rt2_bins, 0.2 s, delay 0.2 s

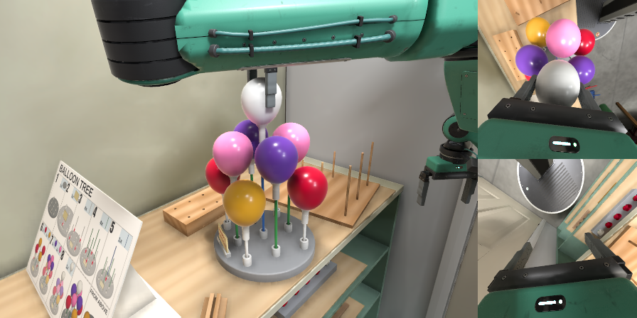R 202 -99 122, 0 0 -100, 50 87 0, 110. L 435 334 424, -2 2 -100, -99 15 2, 80. Base. Camera -136 722 569, 80 -45 -39, -51 -86 -5

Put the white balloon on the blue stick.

0 128 128 128 128 128 128 0 128 127 124 128 128 128 72 128 128 128
